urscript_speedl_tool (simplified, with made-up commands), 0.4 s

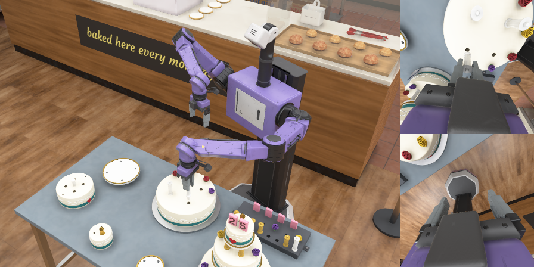R 4 1197 1635, 0 100 0, -63 0 77, 94. L -42 1275 1265, 0 100 0, 55 0 83, 22. Base. Camera 2202, 0 62 79, 100 -1 0

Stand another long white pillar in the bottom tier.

right: speedl(in_tool([0.000, 0.000, 0.000, 0.00, 0.00, 0.00]), a=5)
right: rq_move(0)
left: speedl(in_tool([0.000, -0.001, 0.017, 0.00, 0.00, 0.00]), a=5)
left: rq_move(255)
set_base([0.000, 0.000, 0.000])
